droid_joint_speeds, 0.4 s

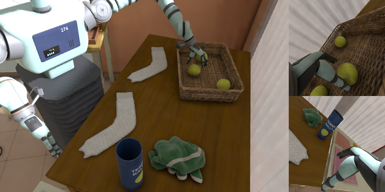R joints 37 78 -26 142 81 -100 99, 411 -252 936, 0 0 -100, 100 0 0, 81, tips 13 -10 103, 18 89 104, 3 90 105. L joints 36 105 -58 101 71 -34 67, 456 549 862, 0 0 -100, -93 -36 0, 76, tips 13 4 105, 18 -82 106, 3 -86 105. Torso joints 215. Base. Camera 889 -298 1514, -49 51 -70, 72 70 0

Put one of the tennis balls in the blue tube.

[0.01, -0.01, -0.01, 0.00, 0.00, -0.01, 0.00, 0.00, 0.000, 0.000, 0.000, 0.000, 0.000, 0.000, 0.000, 0.000, 0.000, -0.12, -0.27, -0.01, -0.16, -0.39, 0.07, 0.21, 0.37, 0.000, -0.032, 0.001, -0.001, 0.020, 0.006, 0.000, 0.009, 0.002, 0.000, 0.000, 0.000, 0.000]
